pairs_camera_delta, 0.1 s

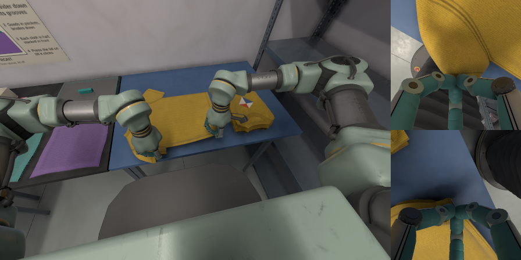R 87 12 614, 0 60 80, -74 54 -40, 0, tips 0 -8 143, 5 3 142, -7 5 142. L -154 89 535, 0 59 81, 28 -78 57, 0, tips 0 9 142, 6 -4 142, -5 -3 141. Base. Head -12 54. Camera 551, 0 -58 -82

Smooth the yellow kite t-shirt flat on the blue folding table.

R: position x=-1 y=-9 z=-2 rotation rx=-1.6 ry=+0.4 rz=-0.3 grip=+15 thumb thumb_x=+0 thumb_y=+18 thumb_z=-11 index index_x=-21 index_y=-12 index_z=-18 middle middle_x=+23 middle_y=-14 middle_z=-18 | L: position x=-3 y=-23 z=-6 rotation rx=-0.9 ry=+0.0 rz=-0.1 grip=+12 thumb thumb_x=+0 thumb_y=-16 thumb_z=-10 index index_x=-21 index_y=+13 index_z=-17 middle middle_x=+20 middle_y=+12 middle_z=-16 | base forward=+0 left=+0 turn_left=+0.0 | head pan=-0.1 tilt=+0.0
